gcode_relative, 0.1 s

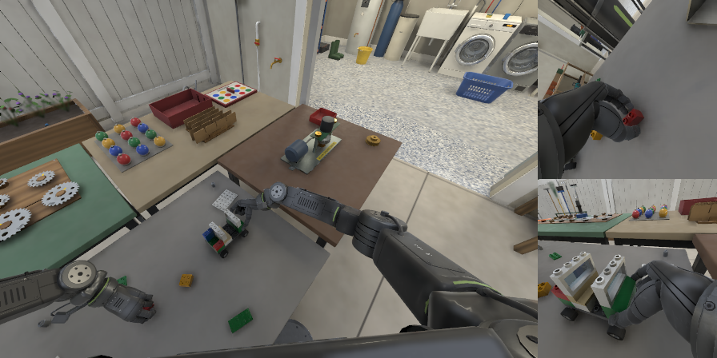R 477 87 812, -50 50 -71, 71 70 -1, 40, tips 13 3 105, 13 74 106, 5 38 53, -9 36 47, -18 35 43. L 234 344 780, 13 -8 -99, 54 84 0, 28, tips 12 -19 104, 20 -60 105, 5 -60 106, -8 -34 56, -18 -33 50. Base. Head -4 49. Camera 131 -4 1433, 65 -5 -75, -7 -100 0

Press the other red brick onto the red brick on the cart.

T1 G91 G1 X0.0 Y0.0 Z0.0 A0.0 B0.0 C0.0 S25.5
T2 G91 G1 X0.0 Y0.0 Z0.0 A0.0 B0.0 C0.0 S26.9
T2 M100 (thumb) -0.1 -1.6 0.0
T2 M100 (middle) 0.0 2.0 0.0
